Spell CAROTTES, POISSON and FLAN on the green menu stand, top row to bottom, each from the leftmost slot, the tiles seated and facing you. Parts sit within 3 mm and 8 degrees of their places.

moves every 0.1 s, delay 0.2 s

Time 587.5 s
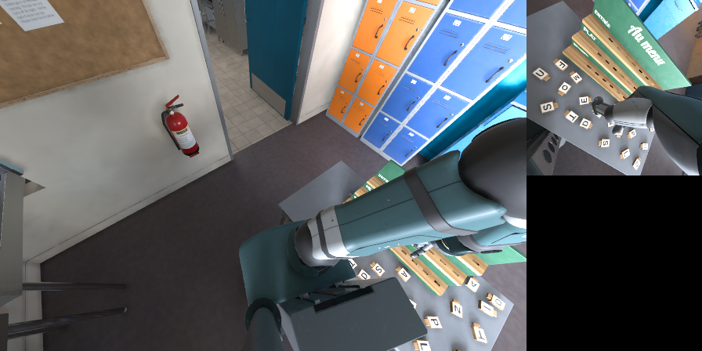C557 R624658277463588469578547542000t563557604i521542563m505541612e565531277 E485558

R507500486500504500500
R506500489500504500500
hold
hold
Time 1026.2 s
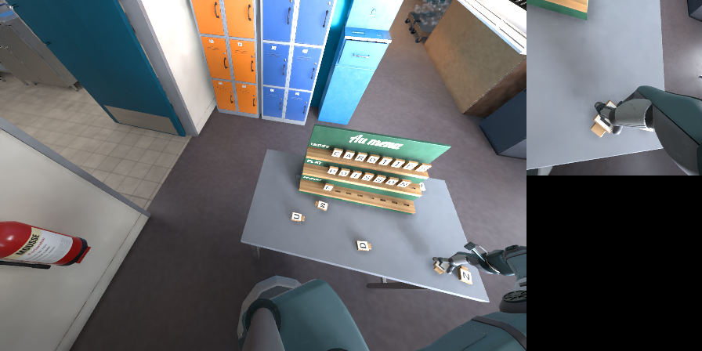C557 R682696268452580464564560548000t555557613i521542564m505542612e620593239 E570558

hold
Rt492506499m499505503
Rt493504500m499503502
Rm500499501
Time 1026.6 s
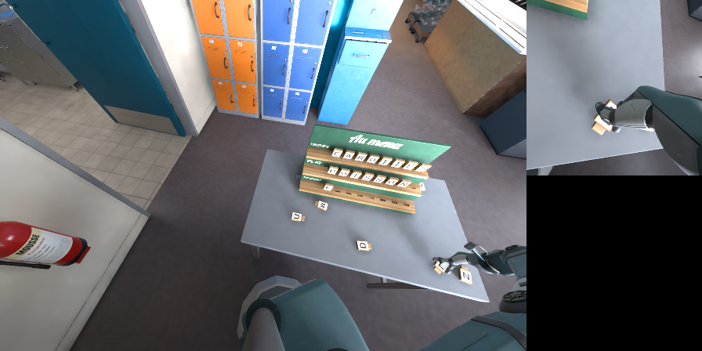C557 R682696268452580464564560548000t554558611i521542564m505549617e620593239 E570558

hold
hold
hold
hold
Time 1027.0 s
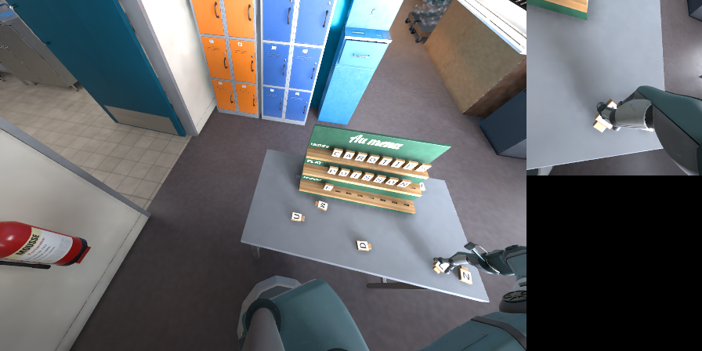C557 R682696268452580464564560548000t552559612i521542564m504552620e620593239 E570558

R497493502500499499500
R493487506501499498500
R487484512502498496500
R481484518503497494500
R474485524504496492500
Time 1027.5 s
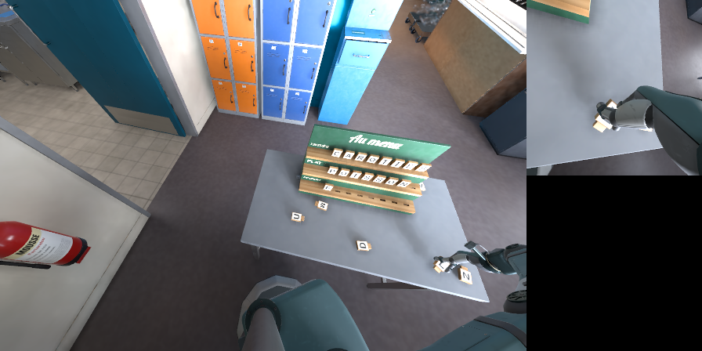C557 R680692271455582464565558550000t552559612i521542564m504551620e618586240 E570558

R468486529505496491500
R465488530506496490500
R464489531507495490500
R462490532508495490500
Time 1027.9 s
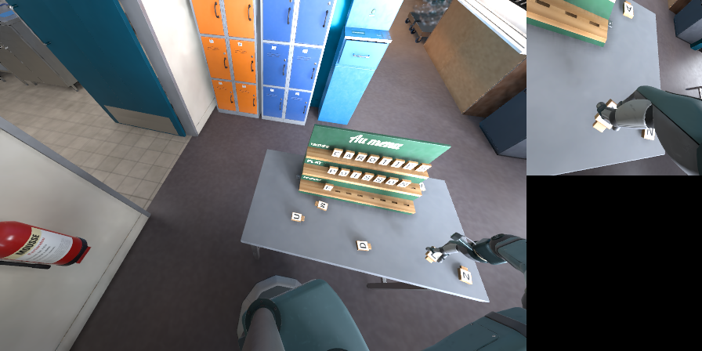C557 R670687280466588467568547557000t552559612i521542564m504551620e609570244 E570558

R461490533509495489500
R459491533510494489500
R458492533511494490500
R457493534512494490500
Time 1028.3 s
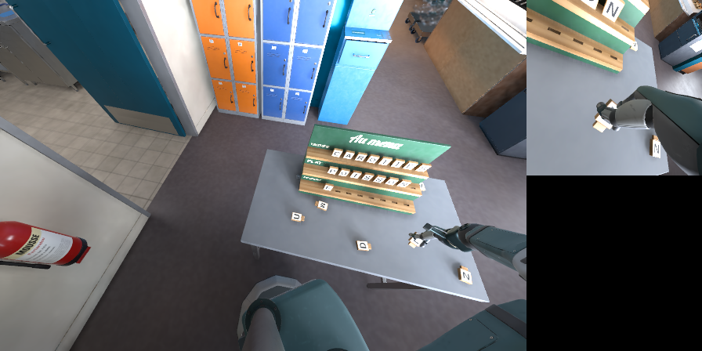C557 R655683294483596476569529567000t552559612i521542564m504551620e597559248 E570558

R457493534512494490500
R457493533513493491500
R457494533514493491500
R456495533516493492500
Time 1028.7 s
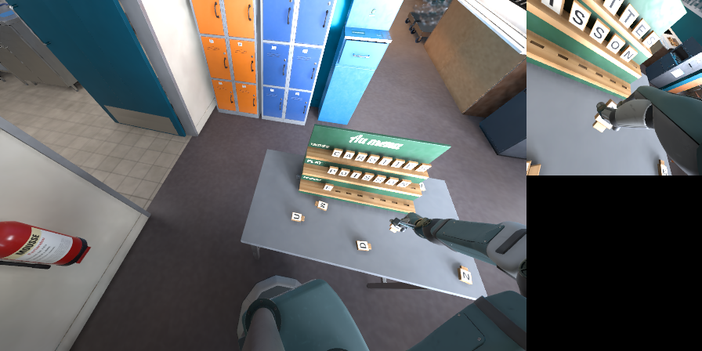C557 R639680308499600492565507576000t552559612i521542564m504551620e587553252 E570558

R455496533516493492500
R456497533517493493500
R456498533517492494500
R456499534518492494500
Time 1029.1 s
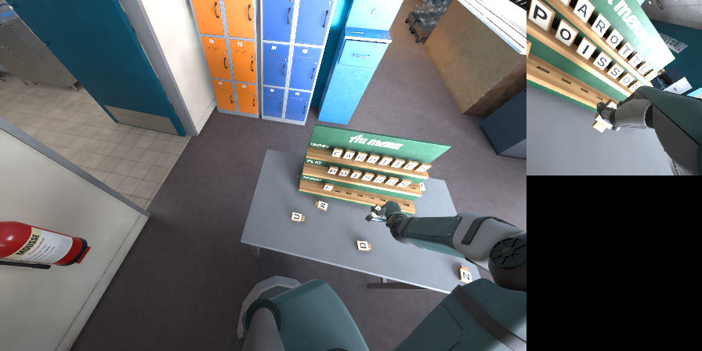C557 R622678322511598514556482581000t552559612i521542564m504551620e579553258 E570558

R458500534519492495500
R462503533518493496500
R468506532516493497500
R478509527511495498500
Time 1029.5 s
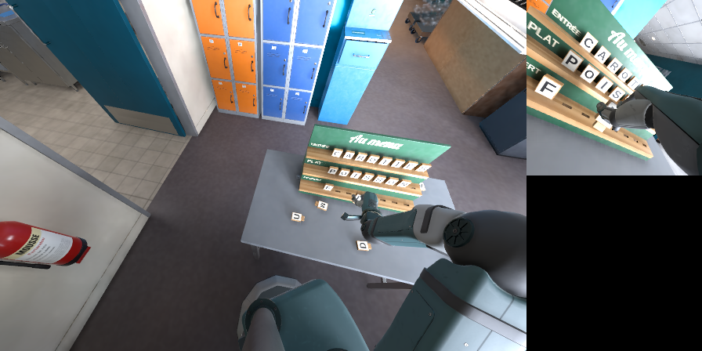C557 R605677336516590540545457578000t552559612i521542564m504551620e574559267 E570558

R487511521507497499500
R494507511
R498503504
hold
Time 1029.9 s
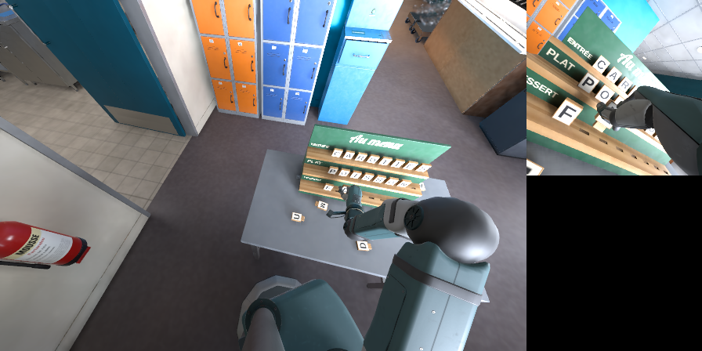C557 R597680347516583553539445574000t552559612i521542564m504551620e572568274 E570558

hold
hold
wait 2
R499502502495500504500
R498505505489500507500
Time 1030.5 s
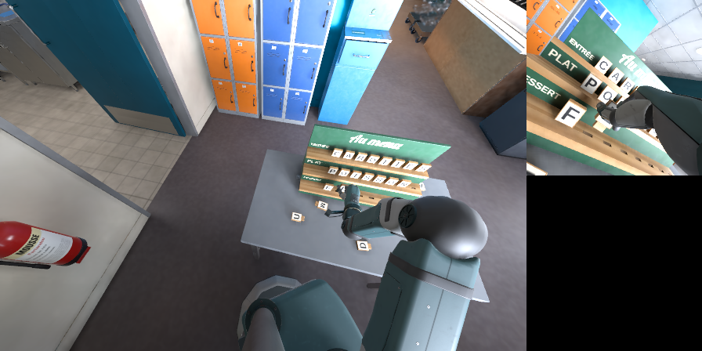C557 R597680348516583554539445574000t552559612i521542564m504551620e572568274 E570558

R498506508487500508500
R499506510488501508500
R502507510490501506500
R504507508493501504500
